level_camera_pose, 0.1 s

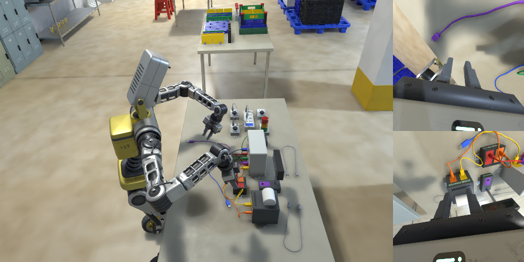R 105 969 893, 32 94 9, 2 -10 99, 34. L -14 1103 1405, -43 90 3, 62 32 -71, 26. Base. Camera 1208, -4 60 80, 100 7 0
R526742473532594509502490599034 L496776601457590503562532429026 B500500500

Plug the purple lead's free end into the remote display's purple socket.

L492775606447585504540530413026
